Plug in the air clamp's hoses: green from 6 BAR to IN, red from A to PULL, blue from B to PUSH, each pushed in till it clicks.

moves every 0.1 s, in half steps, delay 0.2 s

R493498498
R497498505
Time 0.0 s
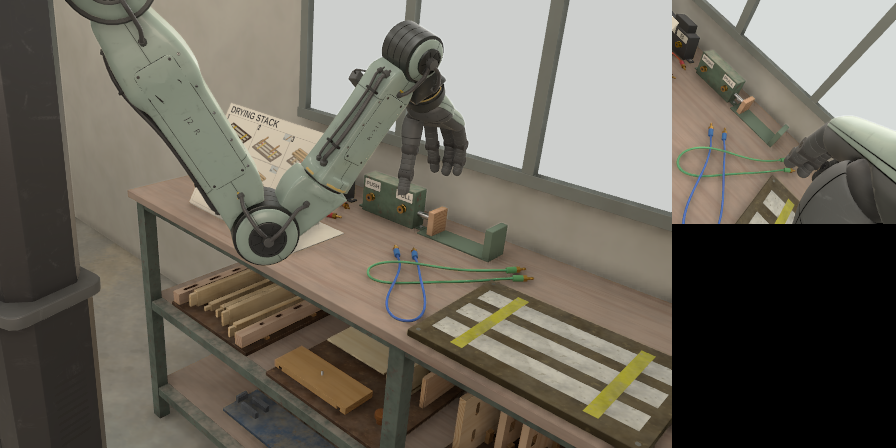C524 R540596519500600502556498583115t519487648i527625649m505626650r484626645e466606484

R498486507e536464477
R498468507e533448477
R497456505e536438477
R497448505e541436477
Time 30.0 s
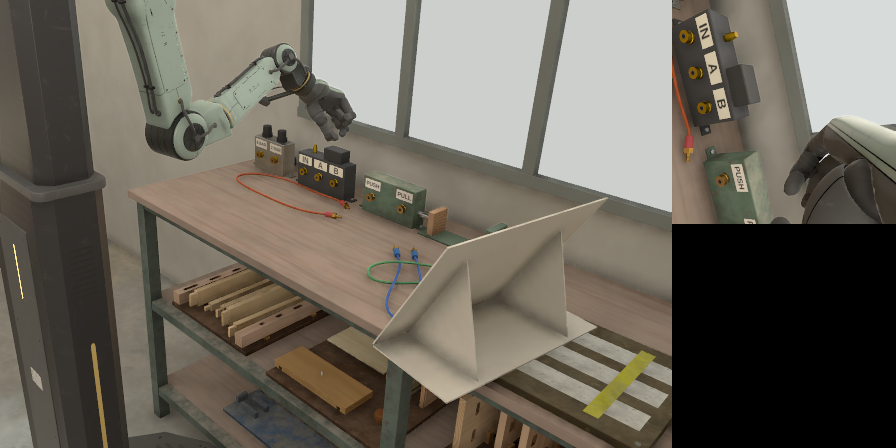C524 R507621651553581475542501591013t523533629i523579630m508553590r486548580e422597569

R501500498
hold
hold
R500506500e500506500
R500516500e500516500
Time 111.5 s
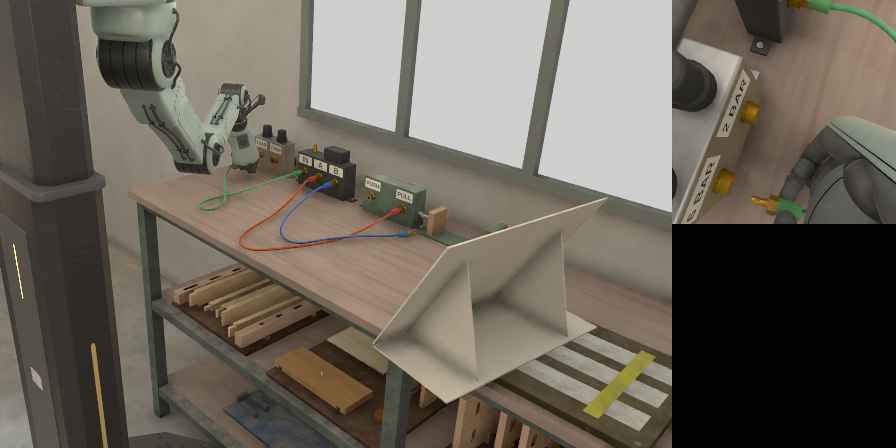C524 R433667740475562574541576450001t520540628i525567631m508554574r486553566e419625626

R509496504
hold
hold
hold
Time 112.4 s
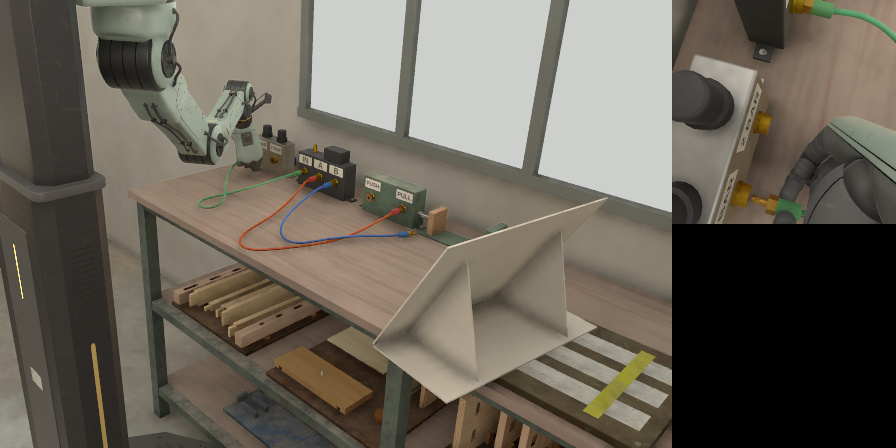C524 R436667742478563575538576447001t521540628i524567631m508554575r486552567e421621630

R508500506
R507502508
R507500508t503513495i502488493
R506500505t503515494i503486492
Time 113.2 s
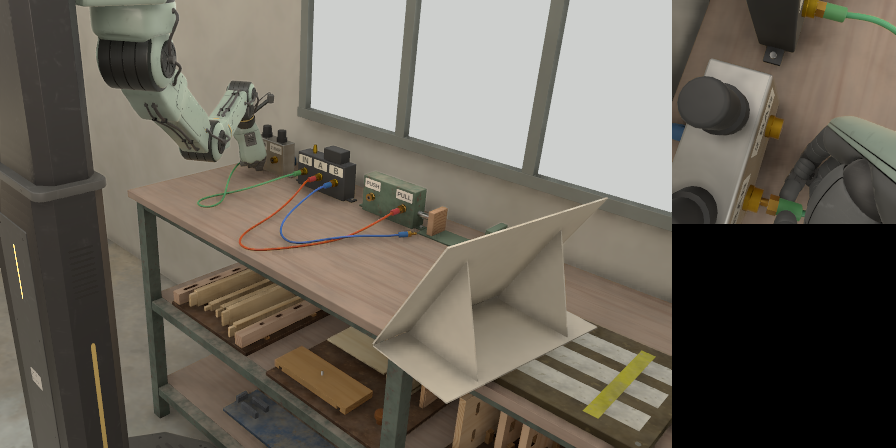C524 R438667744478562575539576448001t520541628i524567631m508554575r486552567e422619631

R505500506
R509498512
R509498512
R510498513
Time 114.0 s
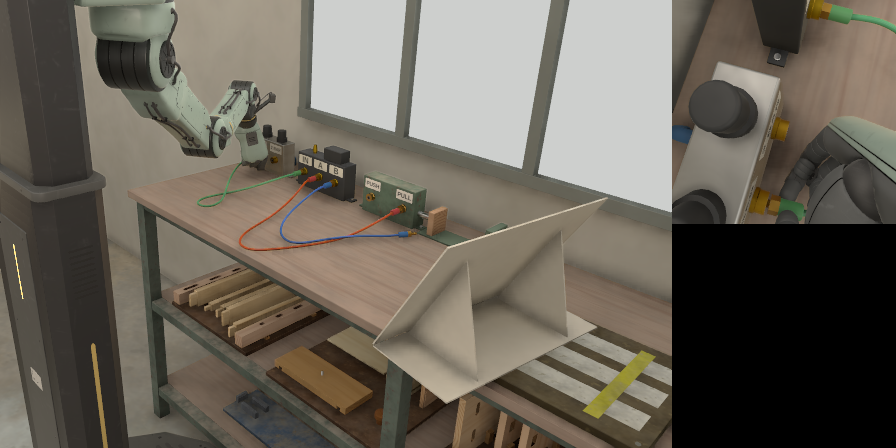C524 R439667746478563575538576448000t519541628i525567631m508554575r486552567e423616633

hold
hold
R506500509
R500500503
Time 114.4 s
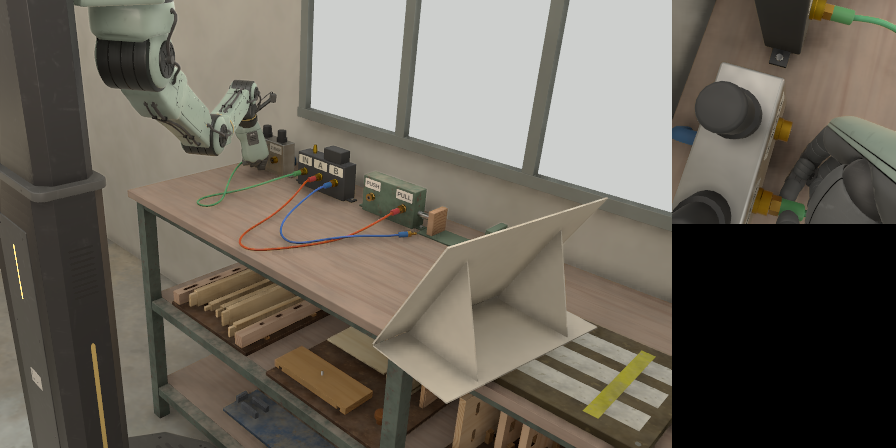C524 R440667746478563575538576447000t518542627i525567631m508554575r486552567e423616633

R499500502
R499500502
R500500500
hold
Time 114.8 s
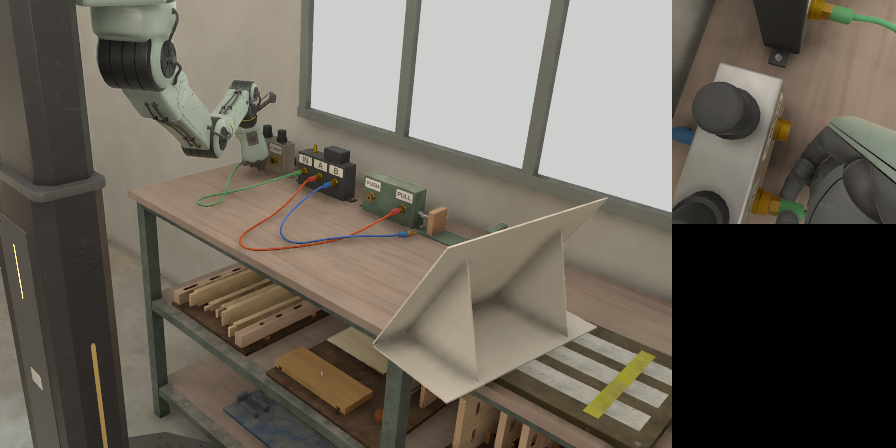C524 R439667745478562575538576448000t519541628i525567631m508554575r486552567e423617633

hold
Rt506520490i504481488m500499501r500500501
R502498501t505509496i502493494m500499506r500498505
Rt503497501i499507498m500498509r500497509
Rt503492501i498512500m500500507r500500508
Rt503491501i498512500m499500507r500499508
Rm499500506r501499508
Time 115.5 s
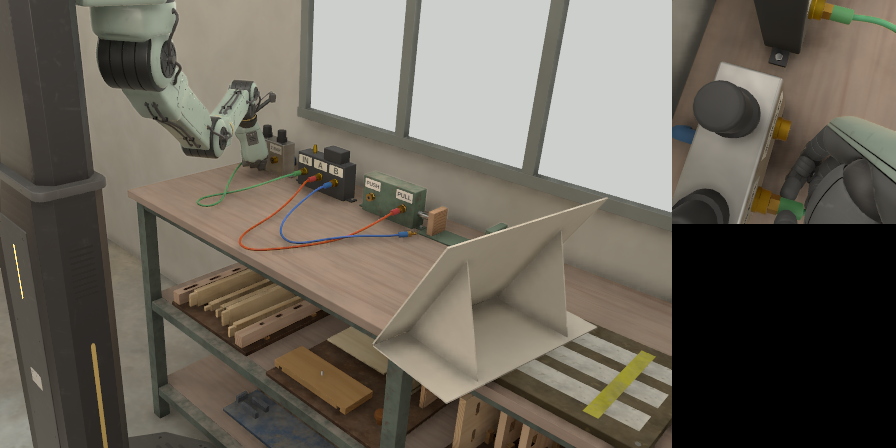C524 R439666746478562575538576448005t521539628i524573630m508553583r486549575e423617633

Rt500498500i500502500r501498505
R498500499i500499500
R499494494t500501500
R503488490
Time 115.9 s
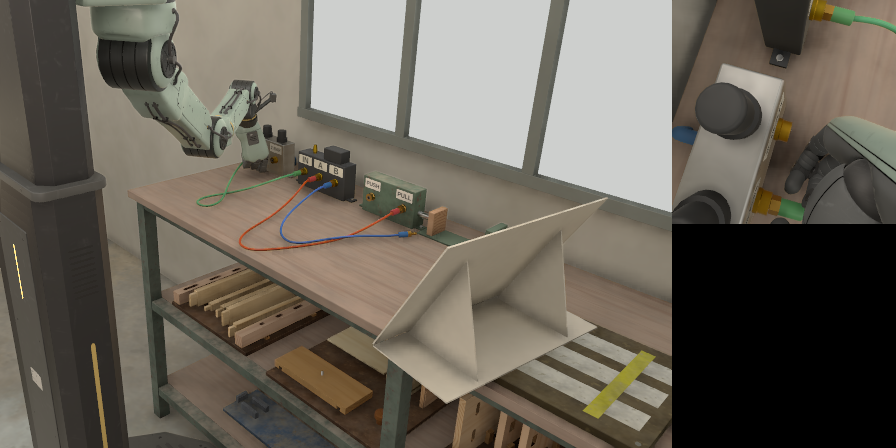C524 R440666746478562575538576448014t522533629i523580630m508552589r487548582e423617633

R505478484r499500499
R505470481r499500498
R506466479
R506470482
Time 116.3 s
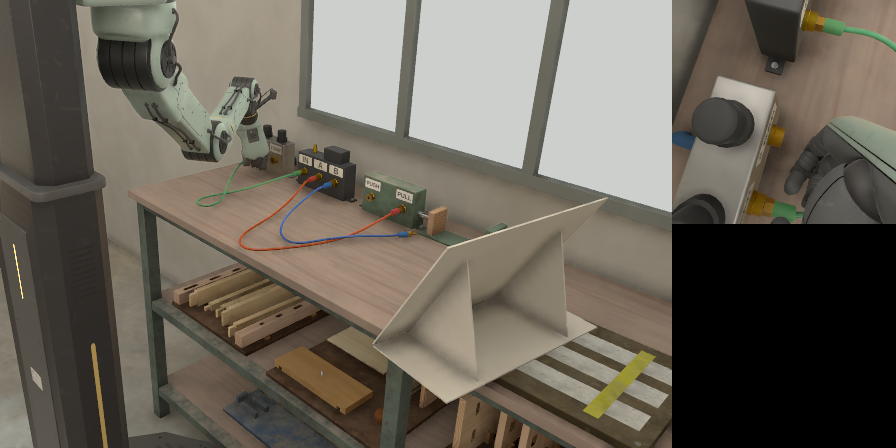C524 R440662742478562575538576448013t523534629i523580630m508552589r486548581e423620630

R503482490
hold
R500500500
hold
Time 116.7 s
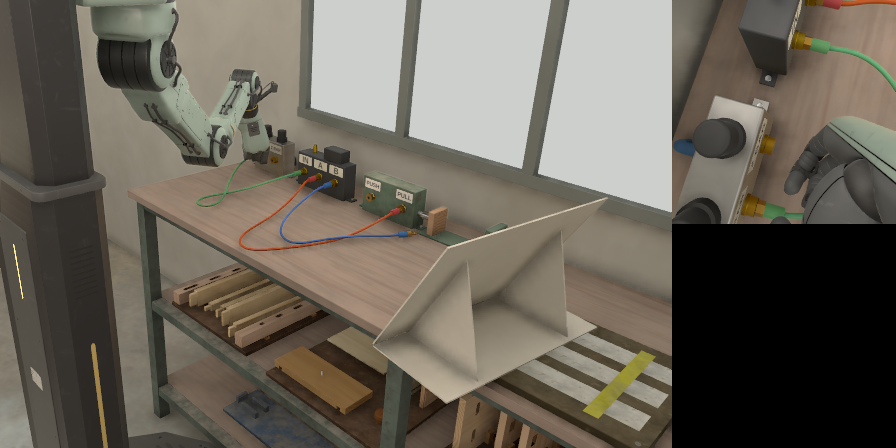C524 R441658740478562575538576448013t523534629i523580630m508552589r486548580e423621629

R501498496
R495488476500500497500
R496478456498498496500
R518482441496496495500
R551490430494494491500
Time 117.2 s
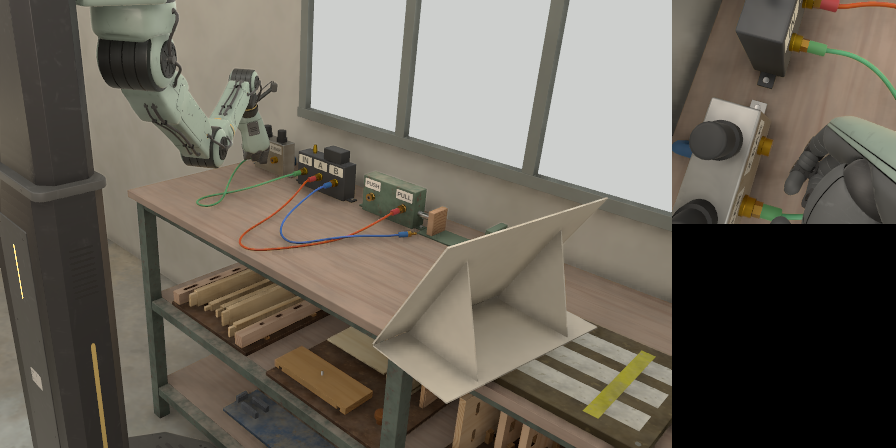C524 R440656736478563575540576448013t523534629i523580630m508552589r486548580e423625626

R567496428491492488500
R573500430491492488500
R573500430491492488500
R575500429493492487500
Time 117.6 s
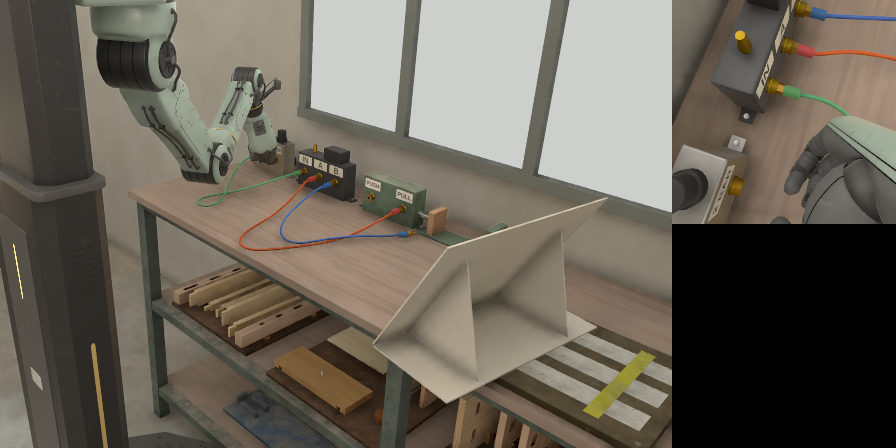C524 R451654721479568570547570447013t523534629i523580630m508552589r486548580e427632618

R575500429493492487500
R575500429493494487500
R573500430493494487500
R572500432493492487500
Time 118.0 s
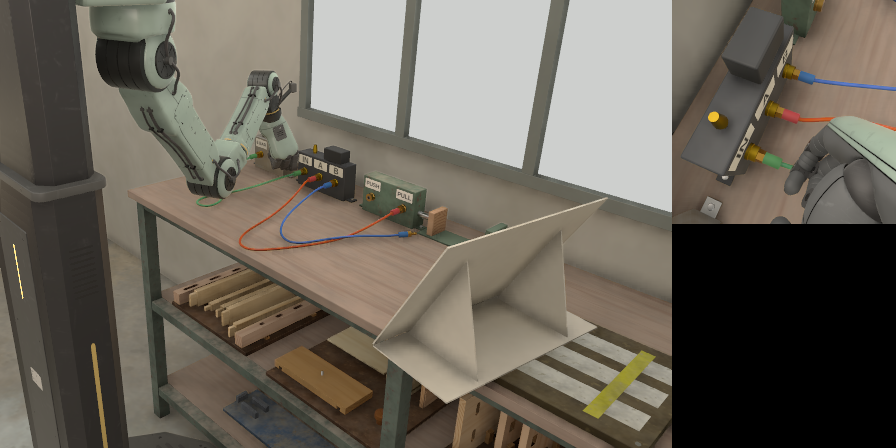C524 R468654705482573566557562446013t523534629i523580630m508552589r486548580e432637610

R572500432493492487500
R573500430494494488500
R572502429494494488500
R571500431493492487500
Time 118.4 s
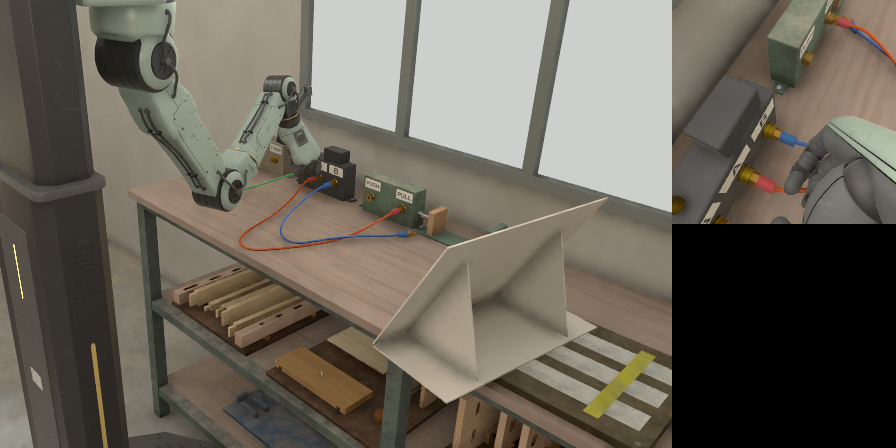C524 R484654689485578561566554447013t523534629i523580630m508552589r486548580e437641602

R572500432493492487500
R572498432495494486500
R573500430495494486500
R572500429494494485500
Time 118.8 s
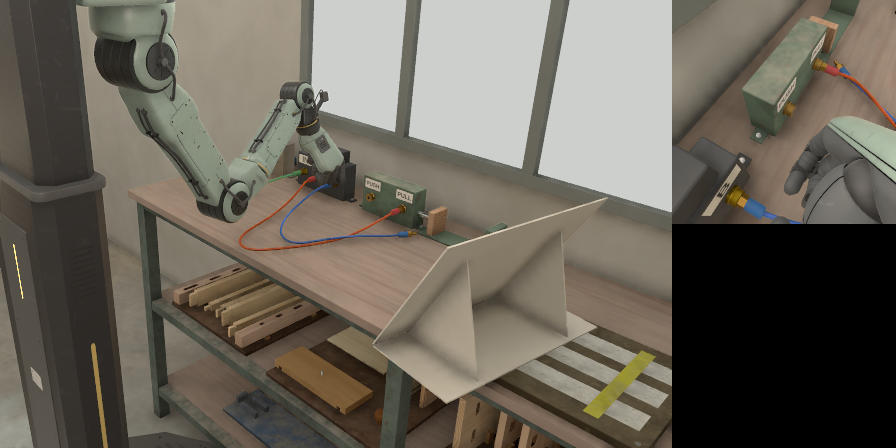C524 R498654676489582557573546449013t523534629i523580630m508552589r486548580e440643597

R571500431494494485500
R571500431495494486500
R572500432495494486500
R572500432495492486500
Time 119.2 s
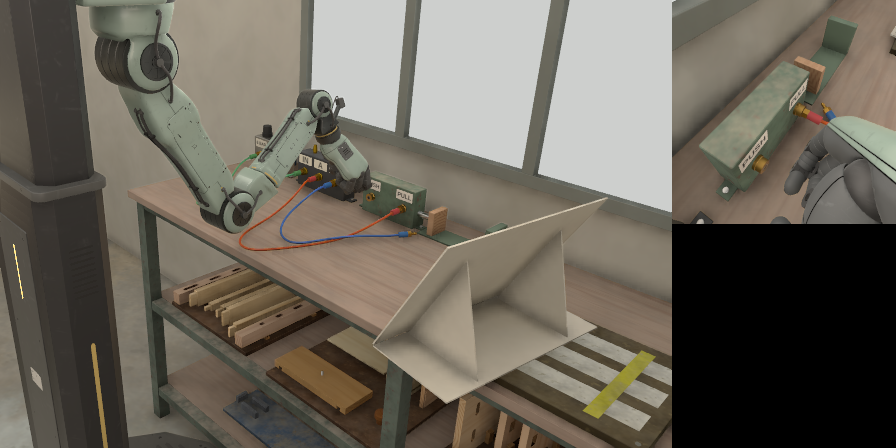C524 R517654658495585553580535452013t523534629i523580630m508552589r486548580e445646587

R572500432497492485500
R572500429497494485500
R572500429497494485500
R572500432497494485500
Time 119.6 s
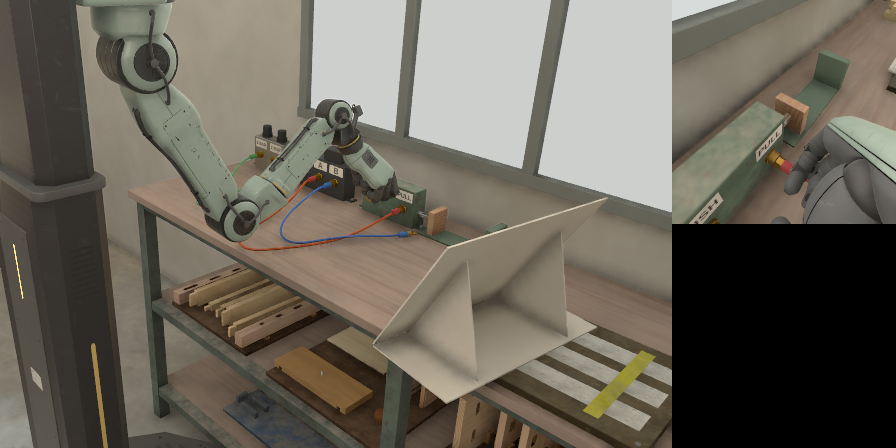C524 R533655642500587550586525456013t523534629i523580630m508552589r486548580e448647579

R572508432497494485500
R566520437497494488500
R540540460497496490500
R514558485499498492500
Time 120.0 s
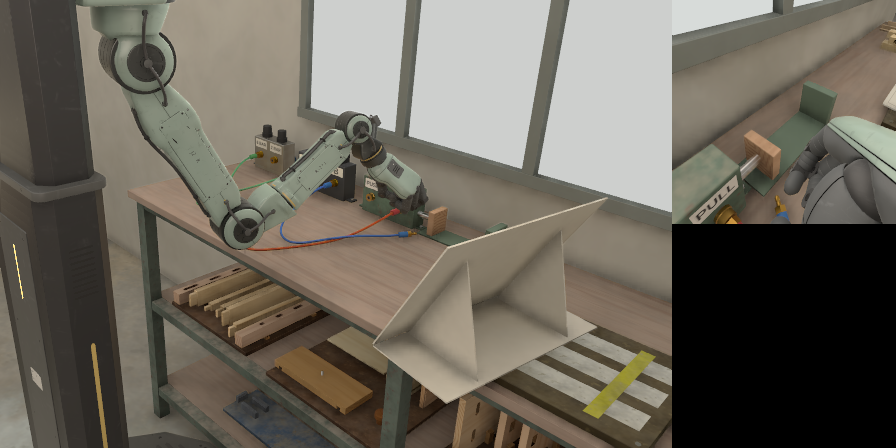C524 R549656627507588548591514460013t523534629i523580630m508552589r486548580e451648572

R496558502
R490546510
R494526508
hold
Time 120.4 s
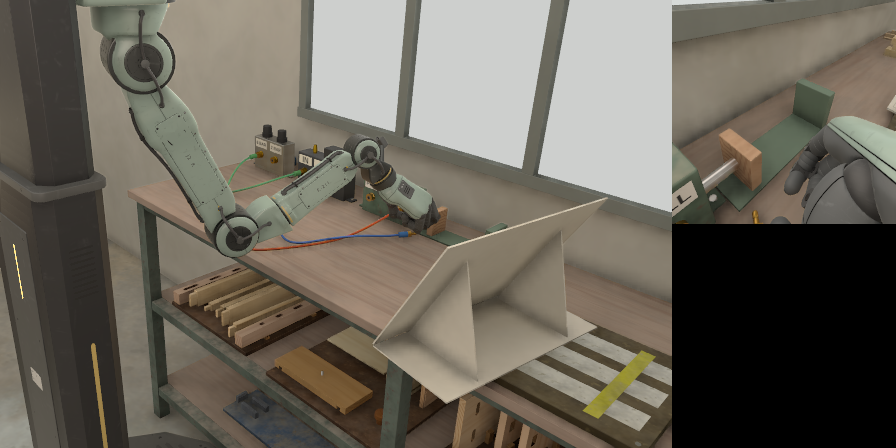C524 R553666623510588547592510462013t523534629i523580630m508552589r486548580e448650570

R499500502500500500500
hold
hold
hold
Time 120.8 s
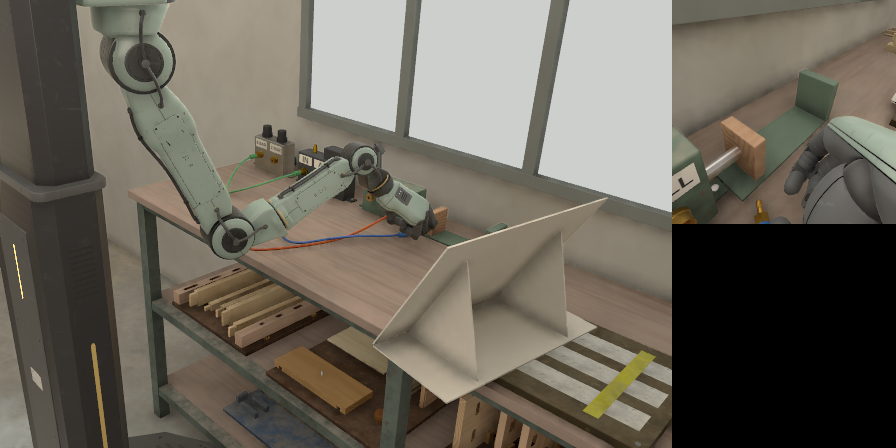C524 R552669624510588547592510462013t523534629i523580630m508552589r486548580e446651569

R504508511500502500500
R506518522500506500500
R506522525500508500500
R507520520500506500500
